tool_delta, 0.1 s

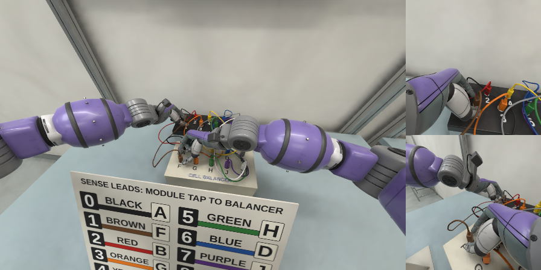R -68 383 273, -57 77 -29, -45 0 89, 14, tips 15 25 124, 15 66 125, 6 43 74, -10 40 70. L -78 393 465, 63 77 13, 21 0 -98, 13, tips 15 -28 124, 15 -68 125, 7 -44 72, -10 -40 66. Base. Head 0 46. Camera 508, 0 72 70, 100 0 0

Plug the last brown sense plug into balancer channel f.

R506500483500501500502t500499500i499500500m500500500r500500498 L506500483500500500501t500501500i500498500m500500501r500500499
